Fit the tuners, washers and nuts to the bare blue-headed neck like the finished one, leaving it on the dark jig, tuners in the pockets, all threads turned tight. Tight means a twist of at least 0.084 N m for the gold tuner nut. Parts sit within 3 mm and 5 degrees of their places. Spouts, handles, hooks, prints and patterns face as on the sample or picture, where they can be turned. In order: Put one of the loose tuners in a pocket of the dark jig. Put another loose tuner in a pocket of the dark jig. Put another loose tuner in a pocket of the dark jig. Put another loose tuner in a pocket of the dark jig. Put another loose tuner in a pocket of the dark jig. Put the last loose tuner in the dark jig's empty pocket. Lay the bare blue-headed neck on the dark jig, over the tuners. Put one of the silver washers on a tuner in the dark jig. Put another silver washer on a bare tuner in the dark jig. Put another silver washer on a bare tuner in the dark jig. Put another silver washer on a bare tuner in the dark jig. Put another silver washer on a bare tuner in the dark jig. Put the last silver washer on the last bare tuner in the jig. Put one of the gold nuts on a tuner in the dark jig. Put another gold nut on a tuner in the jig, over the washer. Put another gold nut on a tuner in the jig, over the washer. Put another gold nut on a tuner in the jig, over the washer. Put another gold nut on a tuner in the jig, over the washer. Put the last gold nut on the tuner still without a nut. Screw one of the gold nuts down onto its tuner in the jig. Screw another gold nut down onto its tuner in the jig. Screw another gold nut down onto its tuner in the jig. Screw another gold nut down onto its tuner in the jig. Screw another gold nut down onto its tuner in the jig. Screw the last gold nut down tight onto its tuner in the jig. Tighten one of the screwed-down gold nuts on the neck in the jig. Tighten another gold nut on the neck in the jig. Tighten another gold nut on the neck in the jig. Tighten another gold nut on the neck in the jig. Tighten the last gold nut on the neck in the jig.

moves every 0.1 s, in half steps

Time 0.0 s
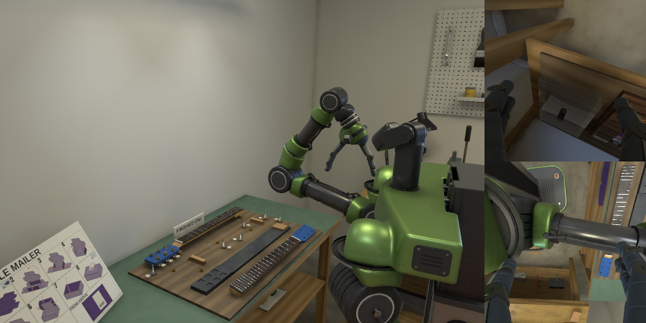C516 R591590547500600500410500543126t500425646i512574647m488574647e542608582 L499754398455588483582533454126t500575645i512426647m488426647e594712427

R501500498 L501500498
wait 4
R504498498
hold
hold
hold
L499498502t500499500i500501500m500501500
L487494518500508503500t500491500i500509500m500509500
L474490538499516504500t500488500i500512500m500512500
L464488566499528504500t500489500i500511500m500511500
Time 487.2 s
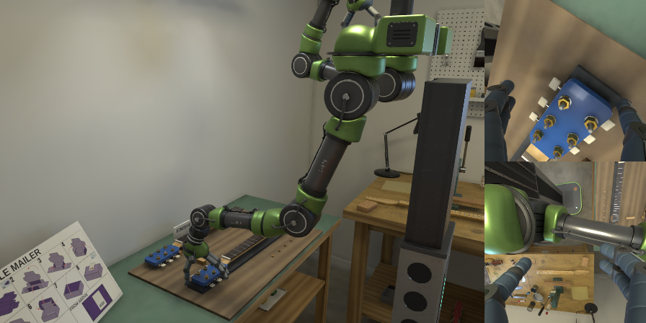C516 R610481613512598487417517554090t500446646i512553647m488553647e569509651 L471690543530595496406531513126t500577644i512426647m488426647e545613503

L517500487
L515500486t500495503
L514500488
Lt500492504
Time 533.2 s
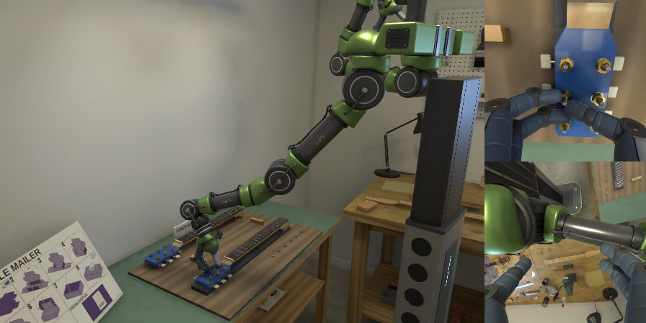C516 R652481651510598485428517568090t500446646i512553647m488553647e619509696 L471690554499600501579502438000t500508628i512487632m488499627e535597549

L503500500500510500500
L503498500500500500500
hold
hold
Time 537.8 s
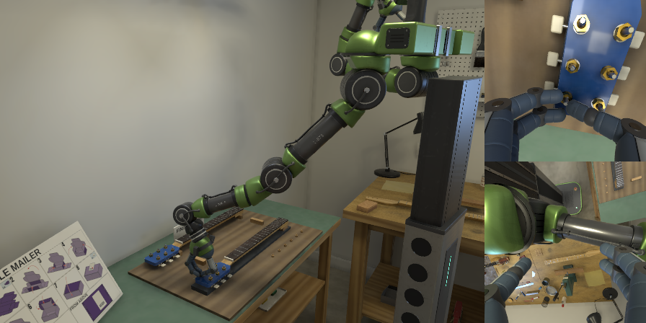C516 R652481651510598485428517568090t500446646i512553647m488553647e619509696 L465689546494600503587507452001t500510628i512489631m488494629e530594544

L504498501500510500500
L503498500500516500500
L503498500500520500500t500494497i500508496m500502499
L503498500500522500500
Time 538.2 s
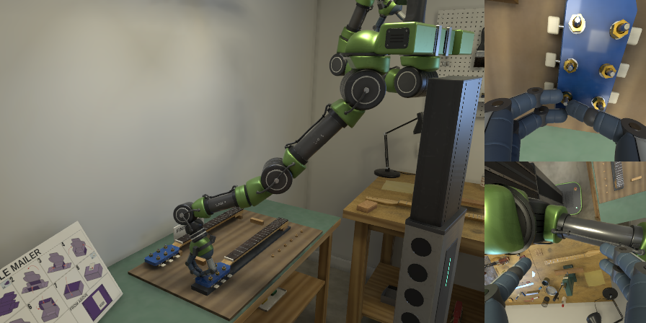C516 R651481651510598485428517568090t500446646i512553647m488553647e619509696 L465689546495600504584506446000t500509628i512489631m488496628e531594544

L503498500499524502500t500493496i500509495m500502499
L503500500500524503500
L503500500502524501500t500492495i500511494m500502499
L502500501500522500500
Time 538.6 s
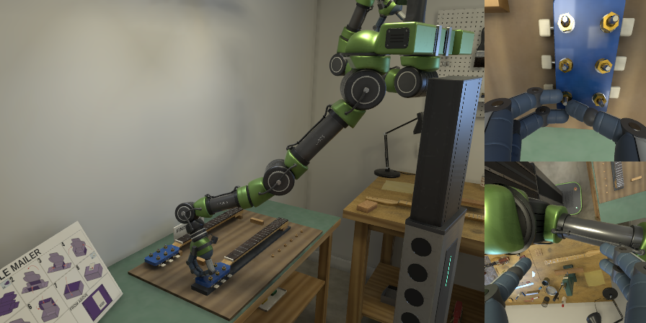C516 R652481651510598485428517568090t500446646i512553647m488553647e619509696 L465689546494600505577507436000t500509628i512488632m488498627e533596545

L502498501500522500500t500491495i500512494m500502499
L502498501500522500500
L502498501500524500500t500490494i500513493m500502499
L502500501500524500500
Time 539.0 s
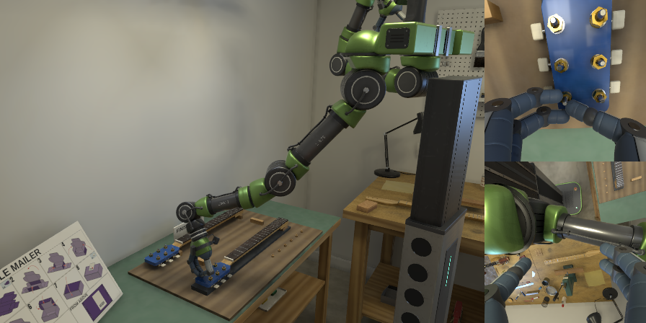C516 R651481651510598485428517568090t500446646i512553647m488553647e619509696 L465689546495600505568507427000t500509628i512488632m488499627e534597545

L502500501500524500500t500489492i500514492m500503498
L503500500500524500500
L503500500500522500500
L502498501499522502500t500487492i500515491m500503498
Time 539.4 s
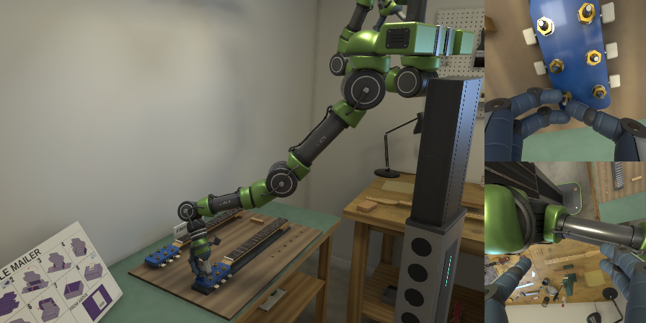C516 R652481651510598485428517568090t500446646i512553647m488553647e619509696 L465689546496600506558507419000t500509628i512488632m488499627e535598545

L502498501499522502500
L502498501499524502500
L502500501500524500500
L502500501500524500500
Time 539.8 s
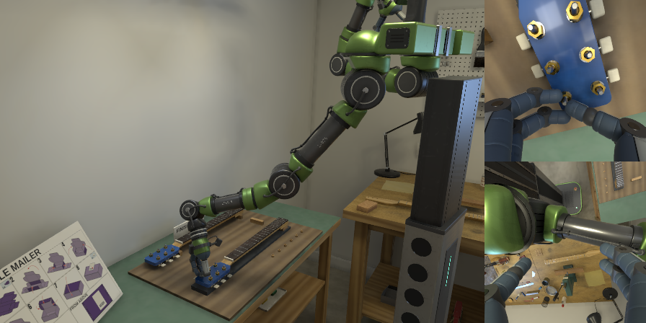C516 R652481651510598485428517568090t500446646i512553647m488553647e619509696 L465689546497600506548507413000t500509628i512488632m488500627e538600546

L502500501500526500500
L502500501500530500500
L502500501500532500500
L502500501500532500500
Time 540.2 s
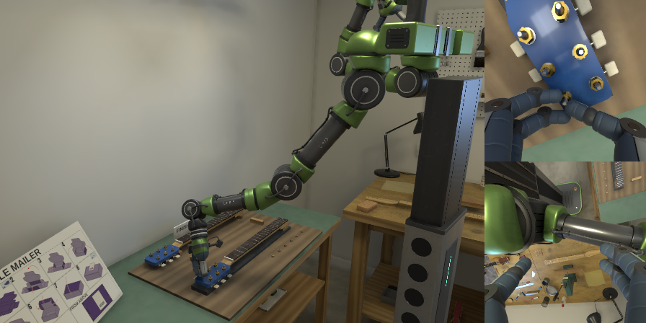C516 R652481651510598485428517568090t500446646i512553647m488553647e619509696 L465689546498600506534507406000t500509628i512488632m488500627e540601546

L503500502500532500500
L503500502500532500500
L503500502500532500500
L502500501502530501500
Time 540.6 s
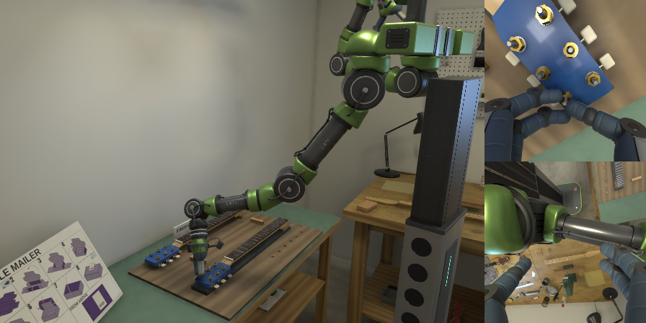C516 R651481651510598485428517568090t500446646i512553647m488553647e619509696 L465689547499600507518507402000t500509628i512488632m488500627e542603546

L502500501500524500500
L502500501500518500500
L502500501499514502500i500517490m500504498
L502500501500512503500
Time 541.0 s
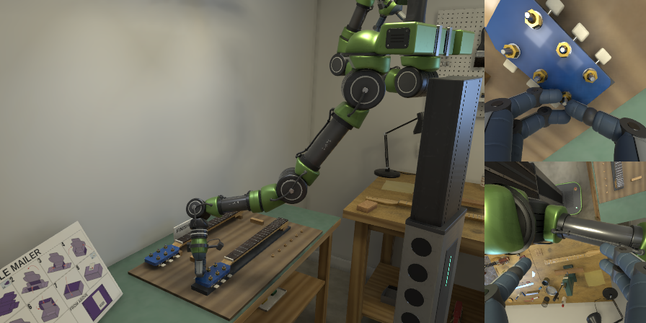C516 R652481651510598485428517568090t500446646i512553647m488553647e619509696 L465689547500600507506507400000t500509628i512488632m488500627e544604546

L502500501502512501500
L502500501500510500500
L502500501500510500500
L502500501500510500500
